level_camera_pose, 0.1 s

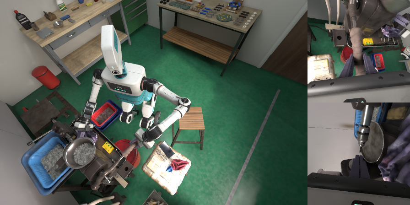R -616 955 241, -30 40 -86, 26 91 33, 2. L -211 946 240, -64 77 -6, -65 -50 58, 30. Base. Camera 1175, -6 85 52, 100 7 0
R346739310470540414526591533002 L447737310436577494435450558030 B500500500

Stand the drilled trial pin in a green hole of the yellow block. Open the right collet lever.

R346739310470540414526591533000 L447737310436577493434450557000
